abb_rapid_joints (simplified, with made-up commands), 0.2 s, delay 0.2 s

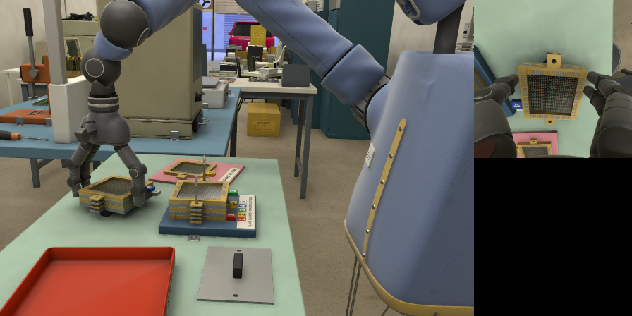R joints 132 16 -125 106 -58 32 -162, 720 -10 43, 0 0 -100, 93 -37 0, 127, tips 0 -76 176, 15 73 178, -15 73 178. Torso joints 462. Base. Camera 455 829 379, -1 -96 -29, -100 0 3
MoveAbsJ [131.8,15.9,-124.8,106.2,-58.3,32.3,-161.5], v10, fine, tool0;
g_MoveTo 126.6;
Set_thumb [0.0,-76.4,176.5];
Set_index [15.2,72.8,178.0];
Set_middle [-15.2,72.6,178.2];
Set_torso [462.2];
Set_base [0.0,0.0,0.0];

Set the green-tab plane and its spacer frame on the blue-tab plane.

MoveAbsJ [132.3,15.9,-124.7,106.0,-58.6,32.8,-161.7], v10, fine, tool0;
g_MoveTo 127.7;
Set_thumb [0.0,-75.7,176.4];
Set_index [15.2,74.9,177.8];
Set_middle [-15.2,74.9,178.0];
Set_base [0.0,0.1,0.0];
